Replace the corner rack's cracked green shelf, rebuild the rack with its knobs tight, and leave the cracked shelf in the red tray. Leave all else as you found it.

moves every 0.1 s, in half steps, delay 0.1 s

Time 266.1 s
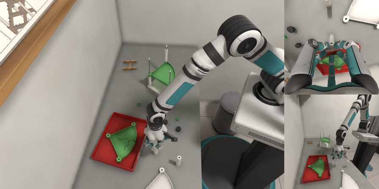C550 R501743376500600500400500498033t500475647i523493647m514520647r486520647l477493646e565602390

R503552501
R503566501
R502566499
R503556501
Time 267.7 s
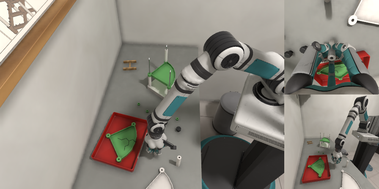C550 R501762376500600500400500498018t500483647i515495648m510514647r490514647l484495647e556614388

Rt500508495i488504492m493490493r508490493l511504493
Rt500510494i485505491m491488492r509488491l514505492
hold
Rm493489493l513504493
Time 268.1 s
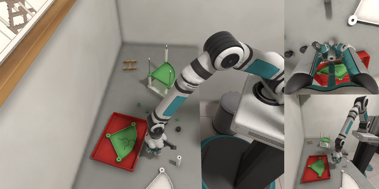C550 R501762376500600500400500498015t500485646i514496646m508513646r491513646l486495645e556614388

hold
Ri487505492
R503496501
R503486501
R501472502
R499454512
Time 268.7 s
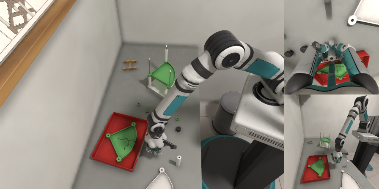C550 R501760376500600500400500498015t500485645i514496646m508512646r491513646l486495645e556613388

R502438529
R499426557r507488492
R497420585
R497424601
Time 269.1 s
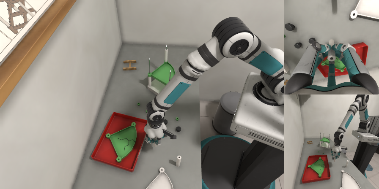C550 R500747385500600500400500498015t500485645i514496646m508512646r491512646l486495645e562605393

R497428606
R496432608
R496432608
R496430608
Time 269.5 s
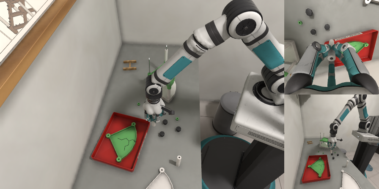C550 R500733405500600500400500498015t500485646i514496646m508512646r491512646l486495645e569596405

R496430608
R496432608
R496432608m494488492
R496430608
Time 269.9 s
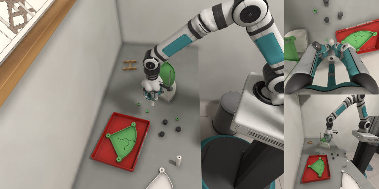C550 R498717431500600500400500497015t500485646i514496646m508512646r491512646l486495645e576591414

R496430608
R496432608
R496432608
R496432608
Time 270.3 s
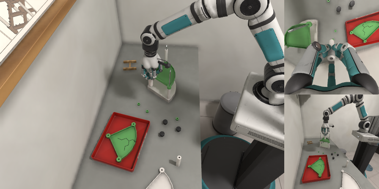C550 R497702455500600500400500497014t500485646i514495646m509512645r491512646l486495646e580590422

R496434608m494489493r506488493
R496440608
R496446608
R499460600
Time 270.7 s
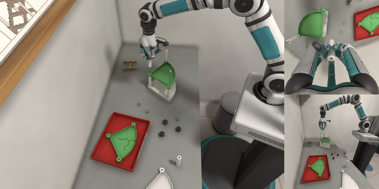C550 R496688478500600500400500497015t500485646i514495646m509512645r491512646l486495646e581592430

R500472586
R500482564
R498488544
R500494522
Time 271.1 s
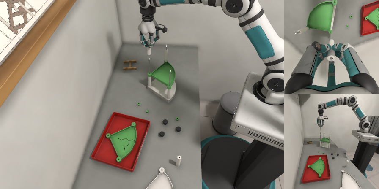C550 R496683495500600500400500497015t500485646i514495646m509512645r491512646l486495646e578598438

hold
hold
hold
hold
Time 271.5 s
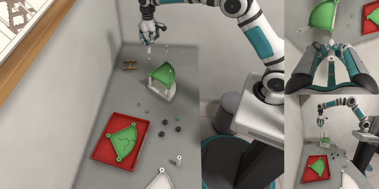C550 R496683497500600500400500497015t500485646i514495646m509512645r491512646l486495646e578599440

hold
hold
hold
R503498501
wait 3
R503518501
R503536501
R504540500
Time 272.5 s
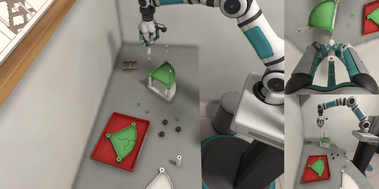C550 R496686497500600500400500497015t500485646i514495646m509512645r491512646l486495646e577599440

R504530500
R504520498
R502512499t499510495m495489494r506487493
R502508499
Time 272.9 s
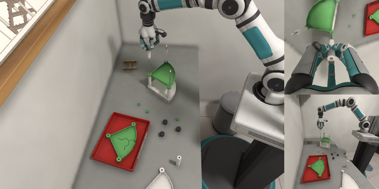C550 R496692497500600500400500497015t500485646i514495646m509512645r491512646l486495646e576601441

R503508501
hold
hold
hold
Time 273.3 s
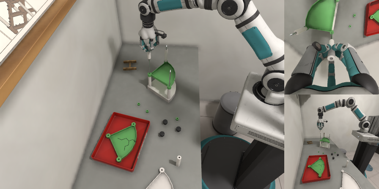C550 R496694497500600500400500497015t500485646i514496646m509512646r491512646l486495646e576601441

R502520499
R502544499
R503558501
R503558501
